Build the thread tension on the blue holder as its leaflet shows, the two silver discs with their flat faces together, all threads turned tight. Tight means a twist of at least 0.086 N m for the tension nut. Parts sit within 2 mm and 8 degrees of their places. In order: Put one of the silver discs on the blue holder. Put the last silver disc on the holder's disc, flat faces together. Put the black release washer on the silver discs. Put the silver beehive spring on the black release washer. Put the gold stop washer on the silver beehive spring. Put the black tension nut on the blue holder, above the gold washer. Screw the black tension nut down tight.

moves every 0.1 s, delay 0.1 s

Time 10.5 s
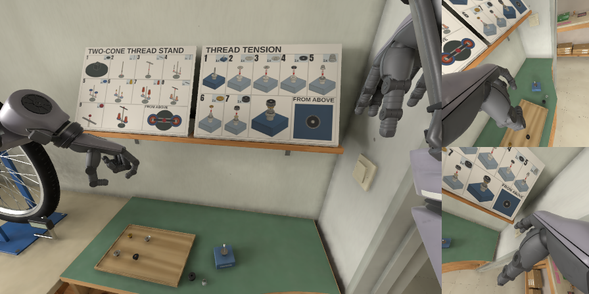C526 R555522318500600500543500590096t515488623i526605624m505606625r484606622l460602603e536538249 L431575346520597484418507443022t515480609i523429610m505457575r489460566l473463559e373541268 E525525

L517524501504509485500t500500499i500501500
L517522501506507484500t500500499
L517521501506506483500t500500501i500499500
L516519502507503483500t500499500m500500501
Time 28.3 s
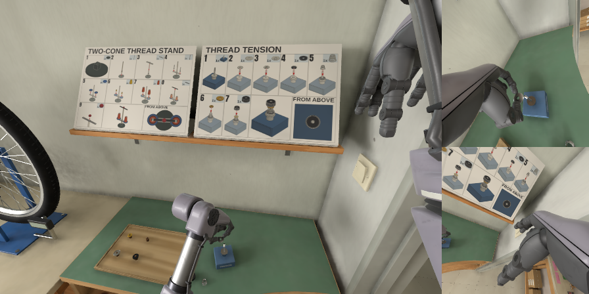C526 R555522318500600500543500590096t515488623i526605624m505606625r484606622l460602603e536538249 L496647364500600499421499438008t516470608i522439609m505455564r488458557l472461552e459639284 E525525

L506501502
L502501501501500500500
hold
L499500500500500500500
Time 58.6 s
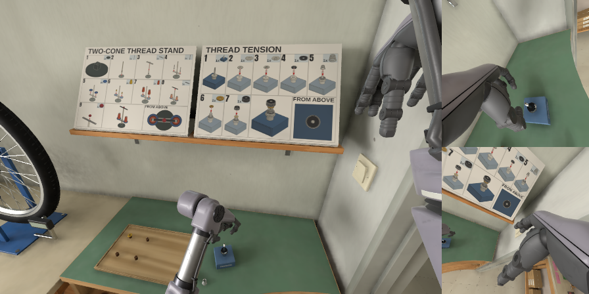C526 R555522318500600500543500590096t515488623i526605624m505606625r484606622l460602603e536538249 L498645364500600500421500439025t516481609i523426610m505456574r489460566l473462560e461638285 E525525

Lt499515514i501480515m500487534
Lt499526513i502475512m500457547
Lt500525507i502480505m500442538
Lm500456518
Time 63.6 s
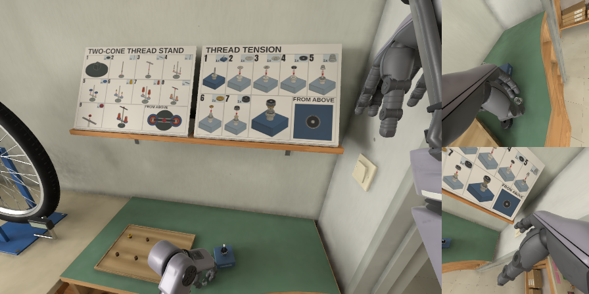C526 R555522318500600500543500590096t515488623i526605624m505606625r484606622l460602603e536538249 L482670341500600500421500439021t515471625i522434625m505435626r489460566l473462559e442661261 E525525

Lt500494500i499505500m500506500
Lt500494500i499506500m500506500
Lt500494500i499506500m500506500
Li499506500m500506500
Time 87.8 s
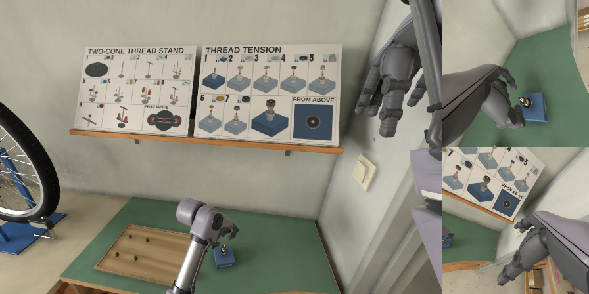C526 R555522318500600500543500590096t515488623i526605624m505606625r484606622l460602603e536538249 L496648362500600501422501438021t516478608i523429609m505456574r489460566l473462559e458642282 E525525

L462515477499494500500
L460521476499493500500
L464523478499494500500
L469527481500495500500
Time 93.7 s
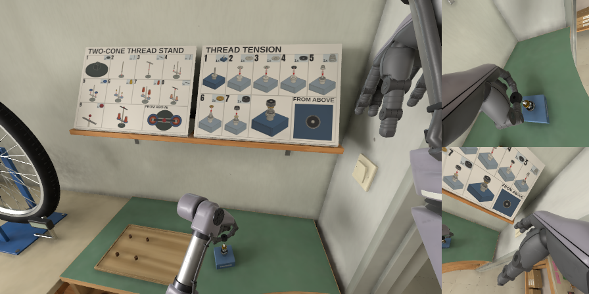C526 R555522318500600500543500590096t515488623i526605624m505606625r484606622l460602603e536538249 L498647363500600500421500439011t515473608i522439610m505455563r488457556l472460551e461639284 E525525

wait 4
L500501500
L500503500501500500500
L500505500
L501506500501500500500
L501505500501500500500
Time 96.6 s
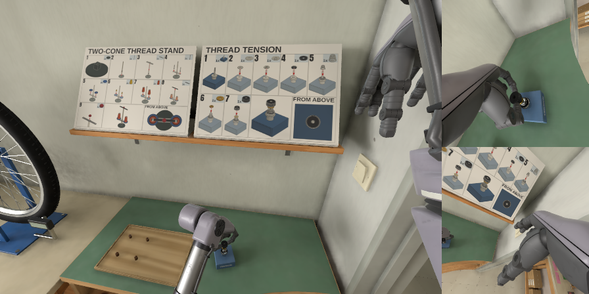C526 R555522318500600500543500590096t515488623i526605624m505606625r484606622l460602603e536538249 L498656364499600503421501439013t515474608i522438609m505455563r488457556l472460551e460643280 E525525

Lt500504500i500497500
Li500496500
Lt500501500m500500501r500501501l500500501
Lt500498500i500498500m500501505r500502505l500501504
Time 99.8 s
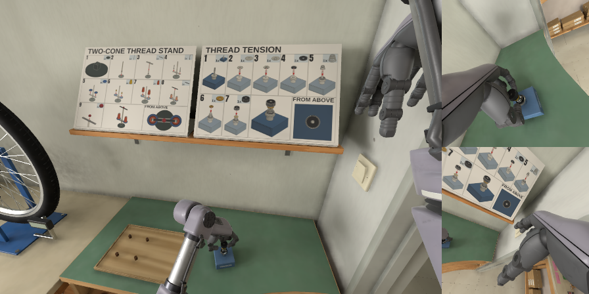C526 R555522318500600500543500590096t515488623i526605624m505606625r484606622l460602603e536538249 L497656360500600500407500464015t515475609i523432610m505457574r489460566l473462559e455641284 E525525

L520500503500503500500
L507499505500503500500i500499500
L496499507500504500500
L494500510500504500500t499497499
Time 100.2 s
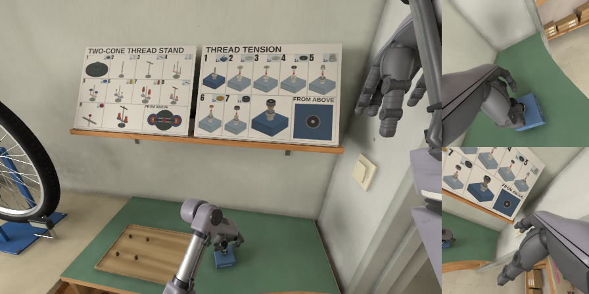C526 R555522318500600500543500590096t515488623i526605624m505606625r484606622l460602603e536538249 L501656362500600500405500469017t517476609i523433609m505457574r489460566l473462559e458638286 E525525

L498499512500503500500
L502499512500503500500
L498499510501504500500t498497498
L484500505501504499500t499496498
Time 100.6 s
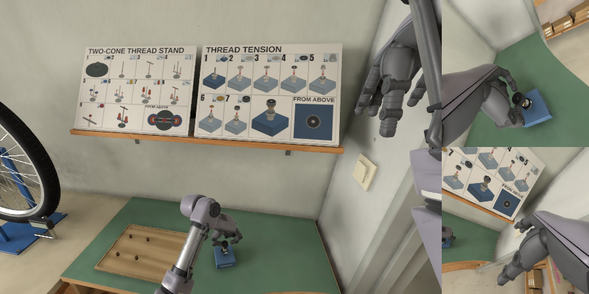C526 R555522319500600500543500590096t515488623i526605624m505606625r484606622l460602603e536538249 L500656366500600500404500474016t515476609i523433609m505457574r489460566l473462559e457634290 E525525

L481501499500503500500
L491501496500503500500t501500500
L504500493500504500500t501501501
L504501489499504500500
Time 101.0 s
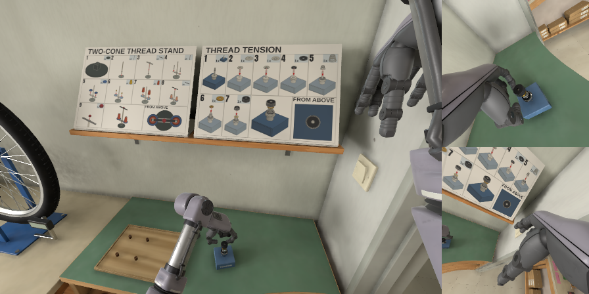C526 R555522318500600500543500590096t515488623i526605624m505606625r484606622l460602603e536538249 L496656365500600501402500479015t515474608i523431610m505457574r489460566l473462559e454635290 E525525

L501501488499504500500
L497500489500503500500i500503499
L503500490500503500500i500504499
L516501493500504500500
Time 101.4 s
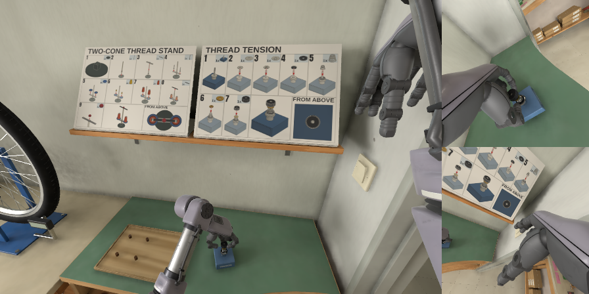C526 R555522318500600500543500590096t515488623i526605624m505606625r484606622l460602603e536538249 L497656361500600500401500483015t515474608i523432609m505457574r489460566l473462559e454638288 E525525

L520500498500504500500
L509499504500503500500i500499500
L497500508500503500500
L496499511500504500500
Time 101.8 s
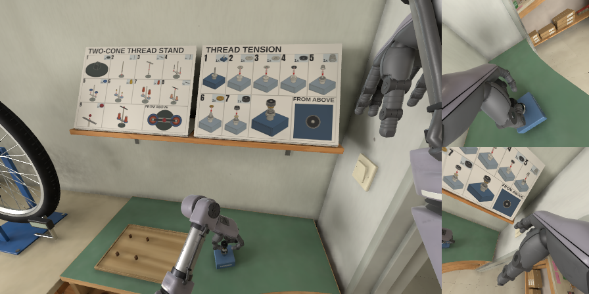C526 R555522318500600500543500590096t515488623i526605624m505606625r484606622l460602603e536538249 L500657361500600500401500488016t517476609i523433609m505457574r489460566l473462559e457635289 E525525

L501499512500504500500
L505499511500503500500t498498499
L500500510500503500500t498497499
L486500508500504499500
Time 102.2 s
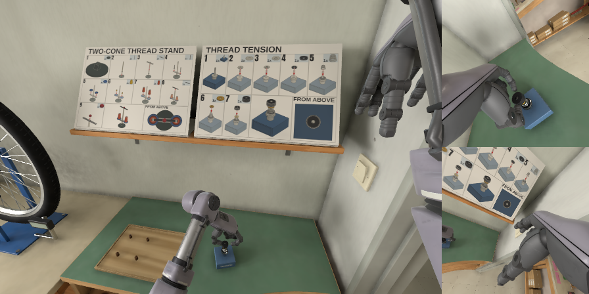C526 R555522318500600500543500590096t515488623i526605624m505606625r484606622l460602603e536538249 L501656366500600500400500494016t515476609i523433609m505457574r489460566l473462559e458629293 E525525

L481500504500504500500
L491500498501503500500t501500500
L502500492500503500500t501501500i500501500
L502501488500504500500i500503500
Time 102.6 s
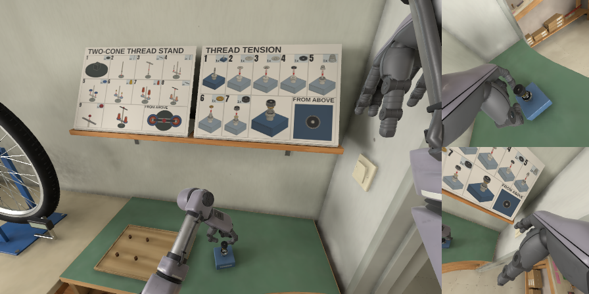C526 R555522318500600500543500590096t515488623i526605624m505606625r484606622l460602603e536538249 L497656366500600500400500499015t515474608i523431610m505457574r489460566l473462559e455629293 E525525

L498501488500504500500
L494501490500504500500
L500501491500503500500i500504499
L515500491500503500500
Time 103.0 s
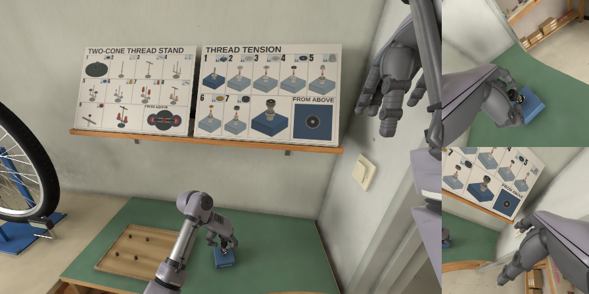C526 R555522318500600500543500590096t515488623i526605624m505606625r484606622l460602603e536538249 L496657361500600501400500504015t516475608i523432610m505457574r489460566l473462559e454633292 E525525

L520500494499503500500
L510499501499504500500i500499500
L498500508500504500500
L499500512501504500500
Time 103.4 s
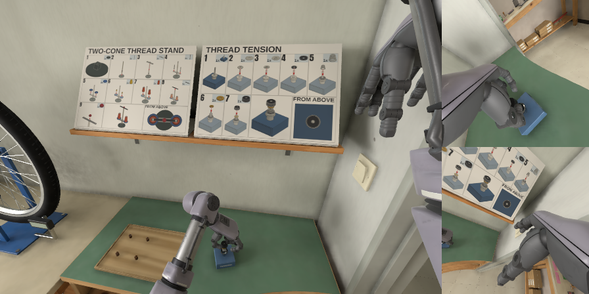C526 R555522318500600500543500590096t515488623i526605624m505606625r484606622l460602603e536538249 L500657361500600500400500509016t517476608i523433610m505457574r489460566l473462559e457630292 E525525

L503500512500503500500t498498500
L508499511500503500500
L502500510500504500500t498498499
L487500510500504500500t499497499
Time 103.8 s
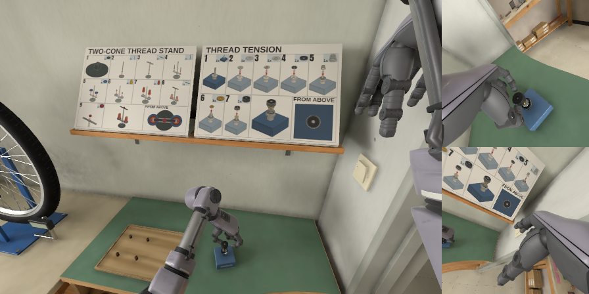C526 R555522318500600500543500590096t515488623i526605624m505606625r484606622l460602603e536538249 L501657365500600500401500515016t515476609i523433610m505457574r489460566l473462559e459622296 E525525

L481500507500503500500
L491500499501503500500t501500500
L501500492500503500500
L500501488500504500500
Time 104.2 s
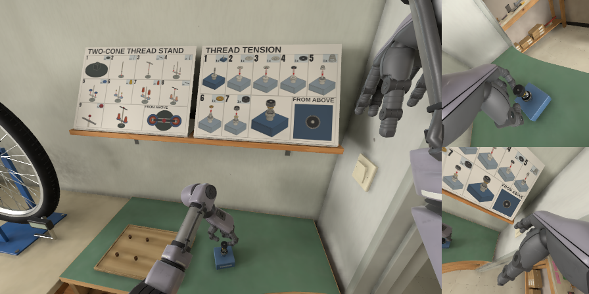C526 R555522318500600500543500590096t515488623i526605624m505606625r484606622l460602603e536538249 L498657366500600500402500519016t515474608i523431610m505457574r489460566l473462559e457622297 E525525

L500501490500504500500
L504502494500504500500i500503499
L506501498
L504500500500501500500i500501500
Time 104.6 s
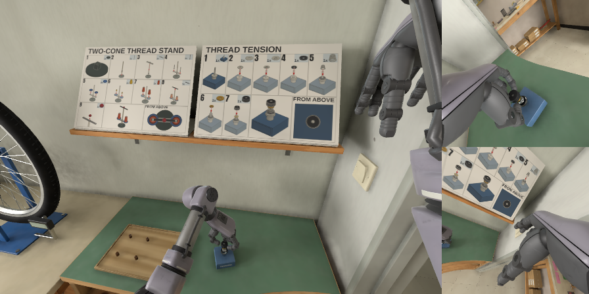C526 R555522319500600500543500590096t515488623i526605624m505606625r484606622l460602603e536538249 L499657363500600500403500524015t516475608i523433609m505457574r489460566l473462559e457624296 E525525

Li500499500
hold
hold
L496499510
L493499517
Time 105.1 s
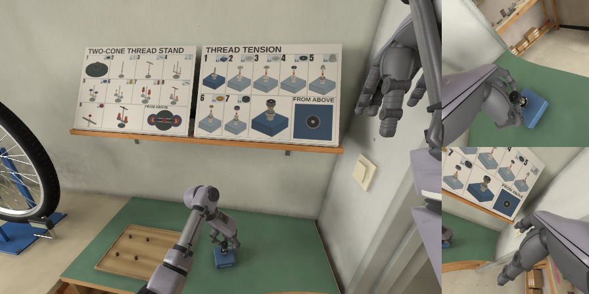C526 R555522318500600500543500590096t515488623i526605624m505606625r484606622l460602603e536538249 L499657363500600500403500524015t516474608i523432609m505457574r489460566l473462559e458621297 E525525

L495498511500497500500
L499500497500494500500
L500502489500493500500i500502499
L498501488500493500500i500503499
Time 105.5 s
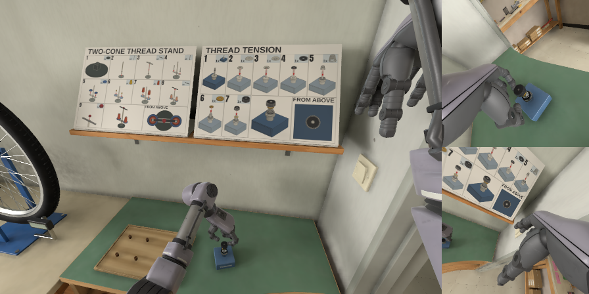C526 R555522318500600500543500590096t515488623i526605624m505606625r484606622l460602603e536538249 L498657366500600500402500519016t516474608i523431610m505457574r489460566l473462559e456623296 E525525

L494500489500493500500i500503500
L494500490500493500500
L507500490500494500500
L520501491499493500500i500503499
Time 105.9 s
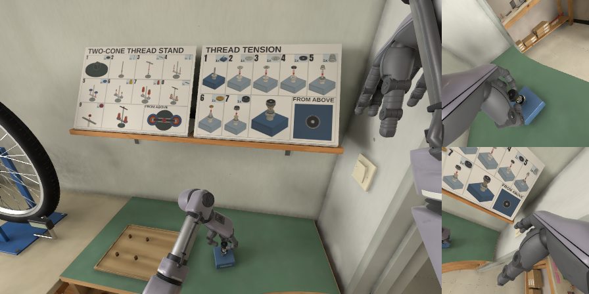C526 R555522318500600500543500590096t515488623i526605624m505606625r484606622l460602603e536538249 L496657361500600501400500509015t516475608i523432610m505457574r489460566l473462559e455632292 E525525

L516500498499493500500i500501499
L503500506500493500500i500499500
L498499511501494500500
L500500513500493500500t498498500
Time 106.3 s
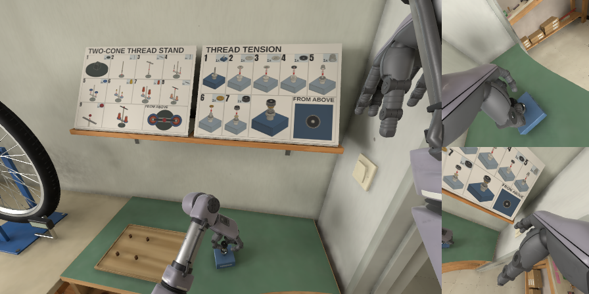C526 R555522318500600500543500590096t515488623i526605624m505606625r484606622l460602603e536538249 L500657361500600500400500499016t517476609i523434609m505457574r489460566l473462559e457632291 E525525

L504499513500493499500
L504500511500493499500t497498499
L492500508500493500500t498497499
L480500505500493500500t499496499
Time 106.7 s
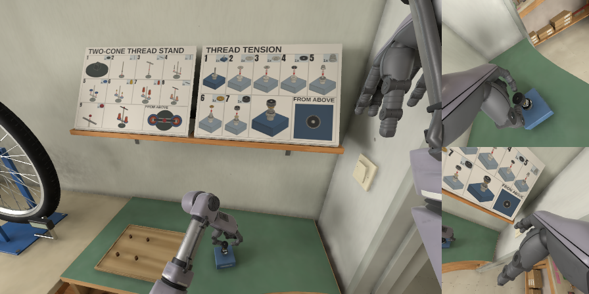C526 R555522318500600500543500590096t515488623i526605624m505606625r484606622l460602603e536538249 L501657366500600499401500488017t514476609i523433610m505457574r489460566l473462559e457631292 E525525

L483500500501494500500t501498500
L497500494500493500500t501500500
L505501489500493500500t501501500
L503501488500494500500
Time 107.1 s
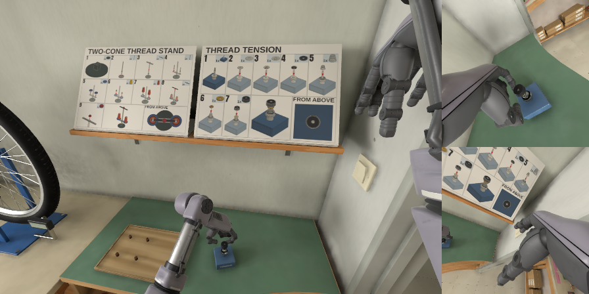C526 R555522318500600500543500590096t515488623i526605624m505606625r484606622l460602603e536538249 L496657365500600500403500478015t515474608i523431610m505457574r489460566l473462559e454636289 E525525

L499501488500494501500i500502499
L499501489500493501500
L511501494500493500500i500503499
L522500500500493500500i500503499
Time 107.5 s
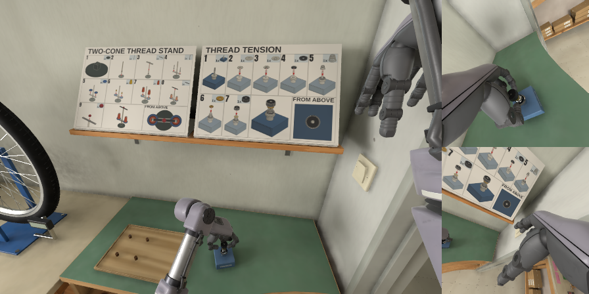C526 R555522318500600500543500590096t515488623i526605624m505606625r484606622l460602603e536538249 L497657361499600500405500468015t515474608i523431610m505457574r489460566l473462559e456641284 E525525

L516499504500493500500
L501499506500493500500i500499500
L493500510500493500500
L494499513500493500500
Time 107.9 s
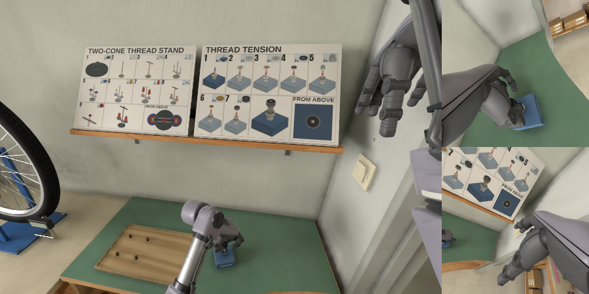C526 R555522318500600500543500590096t515488623i526605624m505606625r484606622l460602603e536538249 L501657362500600500409499459017t517476609i523433609m505457574r489460566l473462559e459640284 E525525

L498499514501493499500
L499499512501494499500t498497499
L489499504500494500500
L480499496500493500500t500496498
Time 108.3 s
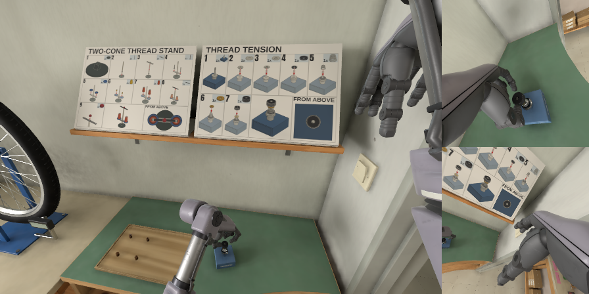C526 R555522318500600500543500590096t515488623i526605624m505606625r484606622l460602603e536538249 L499657367500600500413500450017t514476609i523432609m505457574r489460566l473462559e457639285 E525525

L485501492500493500500t501499499
L500501493500493500500t501501500
L509501493500493500500
L508501490500493500500t500501501i500503500
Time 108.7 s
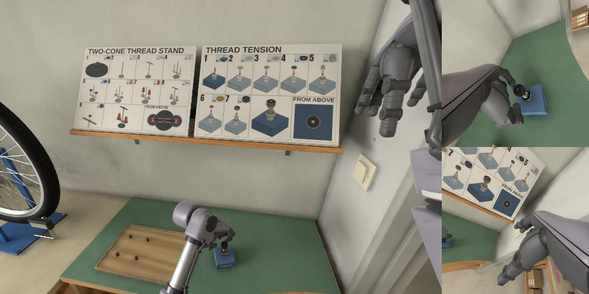C526 R555522319500600500543500590096t515488623i526605624m505606625r484606622l460602603e536538249 L495657364500600500419500441016t515474608i523431610m505457574r489460566l473462559e457643281 E525525

L504501488500494500500
L504500490500494501500
L513501499499493501500i500504499
L520500509500493500500
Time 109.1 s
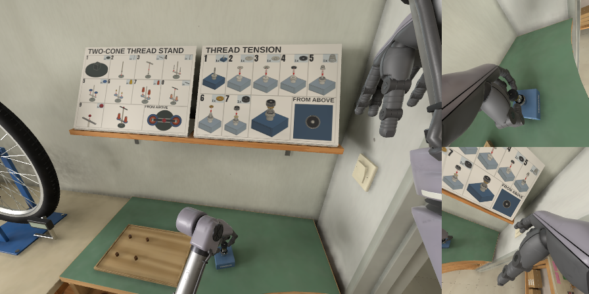C526 R555522318500600500543500590096t515488623i526605624m505606625r484606622l460602603e536538249 L498657360500600500426500433016t515475608i523432610m505457574r489460566l473462559e461645277 E525525

L512499510500493500500i500501500
L497500505500493500500i500499500
L490500506501493500500
L490499509501493500500t499497499
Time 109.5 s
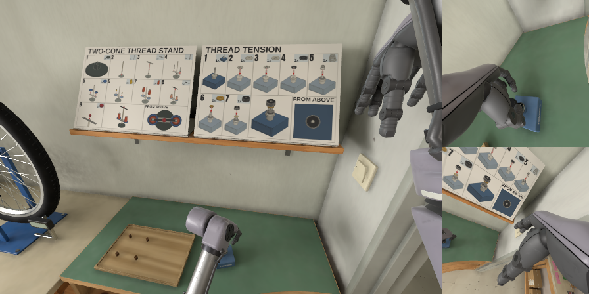C526 R555522318500600500543500590096t515488623i526605624m505606625r484606622l460602603e536538249 L501657363500600500433500426016t517476609i523434610m505457574r489460566l473462559e464644277 E525525

L492499511500493500500i500499500
L494499511500494500500t498497499
L488499500500494500500t499496499
L483500488500493500500
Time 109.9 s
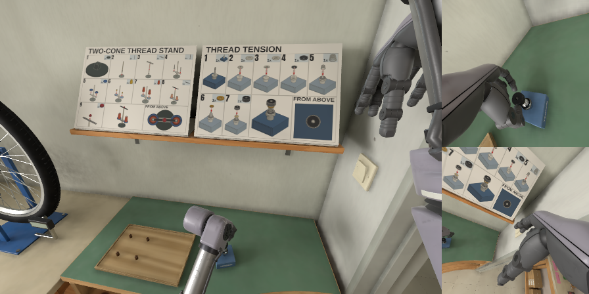C526 R555522319500600500543500590096t515488623i526605624m505606625r484606622l460602603e536538249 L497657367500600500441500420017t515476609i523432610m505457574r489460566l473462559e462644278 E525525

L490501487500493500500
L502500494500493500500t500501500
L510500496500493500500
L512501493500493500500i500503499
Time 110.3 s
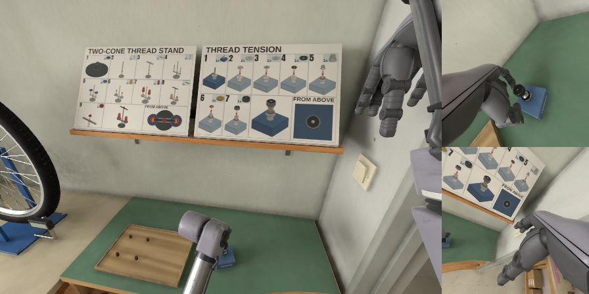C526 R555522319500600500543500590096t515488623i526605624m505606625r484606622l460602603e536538249 L495657363500600500449500414015t515474608i523431610m505457574r489460566l473462559e464647274 E525525

L510501491500493500500
L508501492500494500500i500504499
L512501504500494500500i500504499
L515501516500493500500i500504499
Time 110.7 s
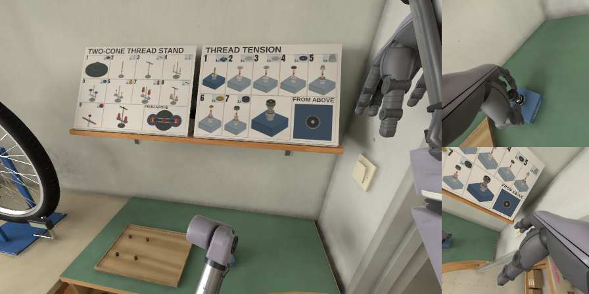C526 R555522318500600500543500590096t515488623i526605624m505606625r484606622l460602603e536538249 L499657360500600500459500409016t515475608i523432610m505457574r489460566l473462559e469646271 E525525

L507499514500493500500i500501500
L496499504500493500500i500499500
L489500501500493500500
L488500504500493500500t499498499
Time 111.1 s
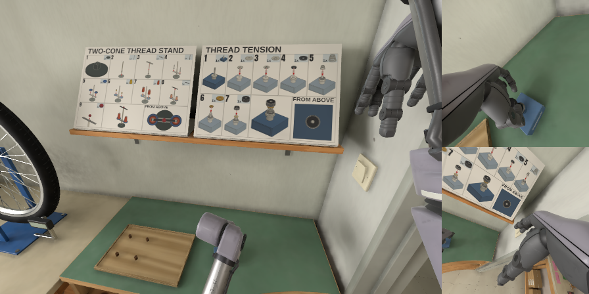C526 R555522318500600500543500590096t515488623i526605624m505606625r484606622l460602603e536538249 L501657364500600500468500405016t516476609i523434609m505457574r489460566l473462559e470644273 E525525

L488499508500493501500t499498499i500499500
L489500507500493501500t499497499
L488500494500493500500
L488500481500493500500
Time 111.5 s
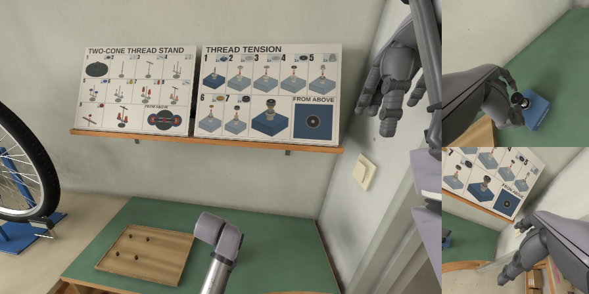C526 R555522319500600500543500590096t515488623i526605624m505606625r484606622l460602603e536538249 L496657366500600500478500402017t515476609i523432609m505457574r489460566l473462559e469645272 E525525

L496501485500493500500t500499500
L505501496500493500500t500501500
L511500501500494500500
L512500499500494500500i500502500
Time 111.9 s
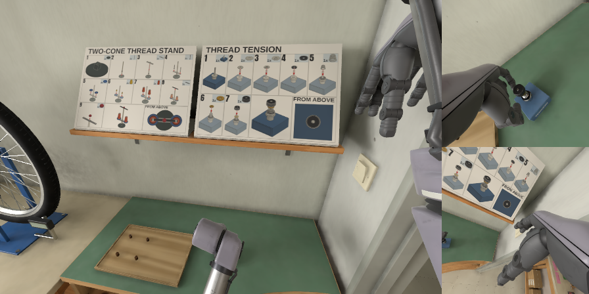C526 R555522319500600500543500590096t515488623i526605624m505606625r484606622l460602603e536538249 L495657361500600500489500401015t515474608i523431610m505457574r489460566l473462559e472646269 E525525

L509500502500493500500i500503500
L504500506500494500500
L500500506500496500500
Li500500499
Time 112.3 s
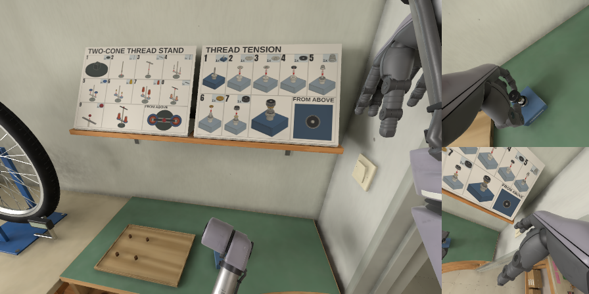C526 R555522318500600500543500590096t515488623i526605624m505606625r484606622l460602603e536538249 L498657363500600500498500400015t515475608i523433610m505457574r489460566l473462559e474644270 E525525

Li500499500
hold
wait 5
Lt500497500i499504500
Lt500495500i499505500
